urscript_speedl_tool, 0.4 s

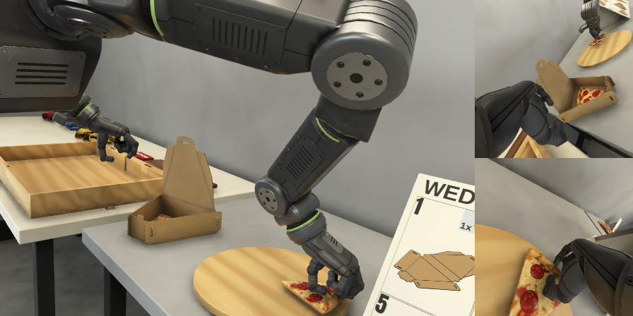R 181 363 631, 0 100 -1, 96 0 -29, 9, tips 14 23 90, 15 53 92, 6 37 53, -8 35 48, -18 34 43. L -260 244 991, 26 97 0, -96 26 -4, 18, tips 14 -18 90, 14 -61 92, 5 -36 62, -8 -34 56, -18 -33 50. Base. Camera 1190, 1 21 98, 100 -7 0

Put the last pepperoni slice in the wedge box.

speedl(in_tool([0.056, -0.067, -0.113, 0.00, 0.01, -0.30]), a=5) # right
rq_move(255) # right
set_thumb([0.000, 0.000, 0.000]) # right
set_index([0.000, 0.000, 0.000]) # right
set_middle([0.000, 0.000, 0.000]) # right
set_ring([0.000, 0.000, 0.000]) # right
set_little([-0.001, 0.002, -0.002]) # right
speedl(in_tool([0.001, -0.001, 0.000, 0.00, 0.00, 0.00]), a=5) # left
rq_move(196) # left
set_thumb([0.000, 0.000, 0.000]) # left
set_index([0.000, 0.000, 0.000]) # left
set_middle([0.000, 0.000, 0.000]) # left
set_ring([0.000, 0.000, 0.000]) # left
set_little([0.000, 0.000, 0.000]) # left
set_base([0.000, 0.000, 0.000])
